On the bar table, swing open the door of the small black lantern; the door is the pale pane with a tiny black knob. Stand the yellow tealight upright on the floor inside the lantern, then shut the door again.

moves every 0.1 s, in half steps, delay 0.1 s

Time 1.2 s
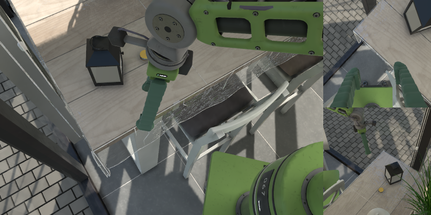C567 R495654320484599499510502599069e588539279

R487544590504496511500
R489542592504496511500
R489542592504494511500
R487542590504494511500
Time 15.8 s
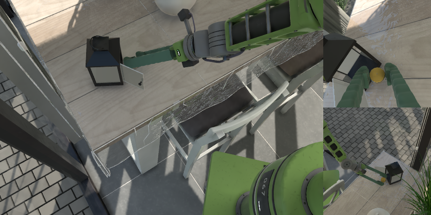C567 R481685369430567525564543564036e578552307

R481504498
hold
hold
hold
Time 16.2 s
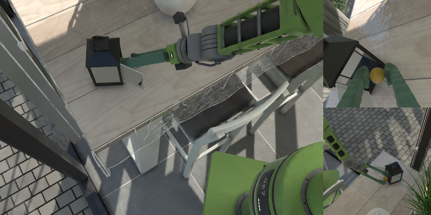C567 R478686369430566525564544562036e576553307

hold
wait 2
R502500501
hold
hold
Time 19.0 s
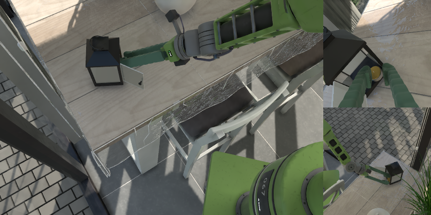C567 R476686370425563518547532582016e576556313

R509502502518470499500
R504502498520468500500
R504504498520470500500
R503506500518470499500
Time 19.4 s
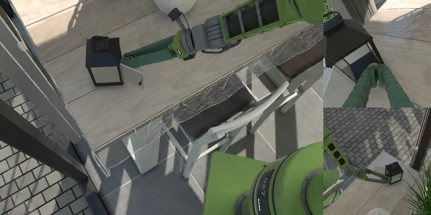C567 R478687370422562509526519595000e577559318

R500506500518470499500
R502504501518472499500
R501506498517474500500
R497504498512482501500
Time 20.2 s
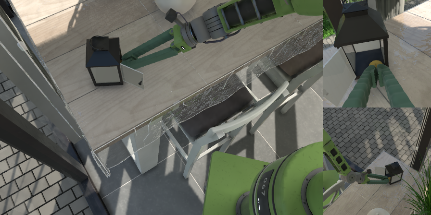C567 R476688370421561497497500600000e576563322

R480502490
R481500488
R482500491
R482500491
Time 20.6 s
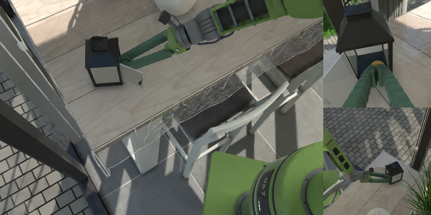C567 R471689368421561497497500600000e574563321

R483500492
R486500495
R491500498
R496500499
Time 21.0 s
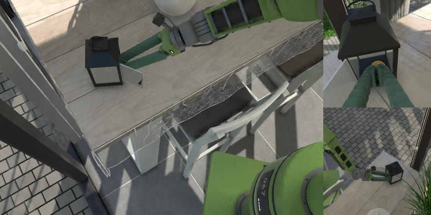C567 R468689366421562497497500600000e572564320

hold
hold
hold
R504500501
R523496502
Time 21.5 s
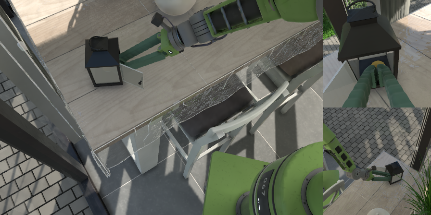C567 R468689366421561497497500600000e572564320

R543490502
R558486499501500498500
R567486490
R578482476499500494500
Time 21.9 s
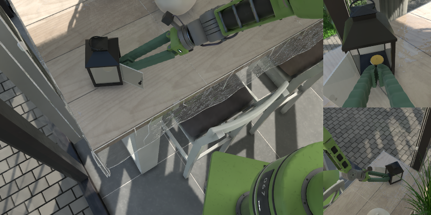C567 R478686366421562498497500600000e579558319

R586478462499500492500
R589474454499500492500
R582472447500500490500
R545470429500500487500
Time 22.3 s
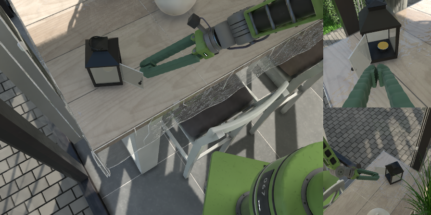C567 R497681358424565499499500600000e591548308

R504470411499498482500
R465474409498498479500
R442480427499500482500
R426490469500500487500
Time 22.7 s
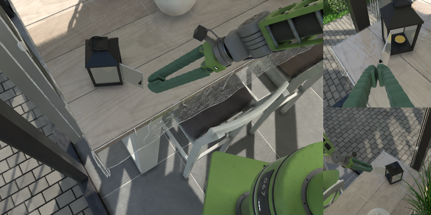C567 R496675340433574500499500600000e592540291

R417500508500500490500
R430504523498500493500
R454502518
R480498507500500500500
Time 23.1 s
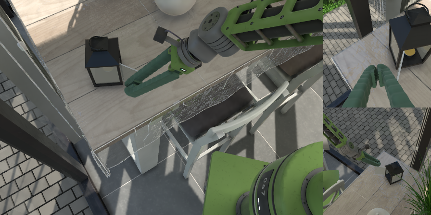C567 R479675341439579499499500600000e583544294

hold
hold
hold
R502500501
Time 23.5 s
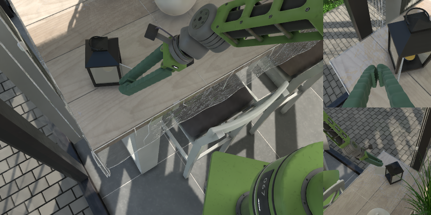C567 R478675341439579500499500600000e583544294

hold
R504500508
R511500518
R518500529
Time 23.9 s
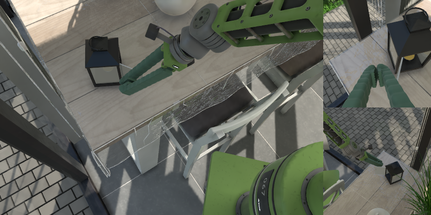C567 R479675342439579500499500600000e583544295

R525500536
R529500542
R530500547
R518502553
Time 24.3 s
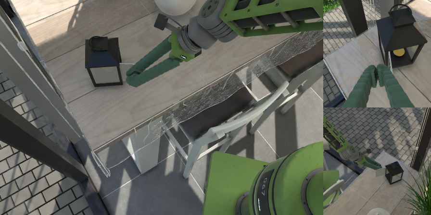C567 R485675350438579500499500600000e585545299

R497502555
R481500553
R474500545
R473500537
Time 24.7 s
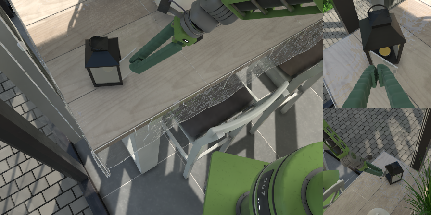C567 R484675362439579499499500600000e582549306

R474500531
R476500525
R483498520
R488500513
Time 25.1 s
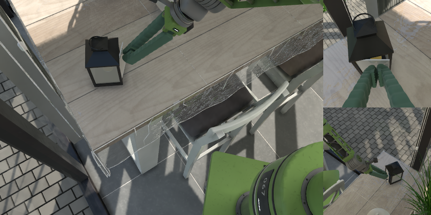C567 R478675368439579499499500600000e579553310

R489500512
R491500508
hold
hold
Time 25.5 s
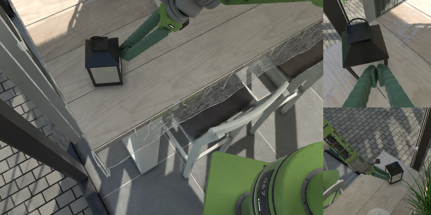C567 R476675371439579499499500600000e578554311

hold
R520494500499500502530
R540484500499500502540
R558466493500500500540
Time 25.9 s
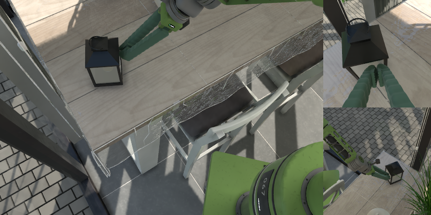C567 R479674371438579499499500600000e581552310

R566454485501500498540
R567450480501500498540
R563454479498500499540
R546464485498500499540
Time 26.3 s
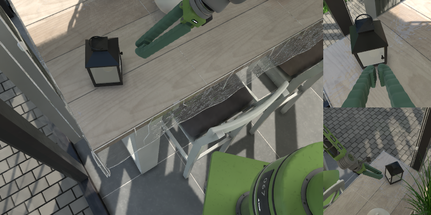C567 R493664367438578501500499600012e592544301

R530478490498498499540
R514490495498498499540
R504498501498500499540
R500500500500500497537
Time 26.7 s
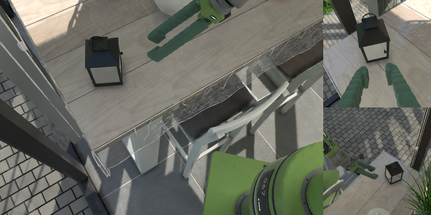C567 R499660366438578500500500600048e595542299

hold
R500500500500500500500
hold
hold
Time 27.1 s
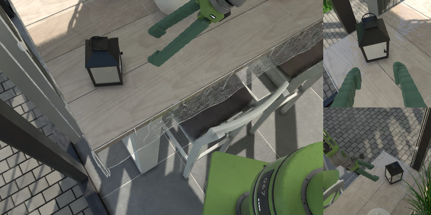C567 R499660366438579500500500600080e595542298

hold
hold
hold
hold
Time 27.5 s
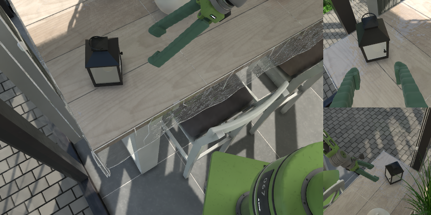C567 R499660366438579500500500600080e595542298

hold
hold
hold
hold
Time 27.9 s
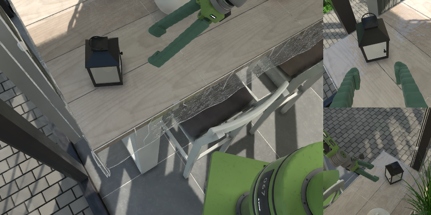C567 R499660366438579500500500600080e595542298

done
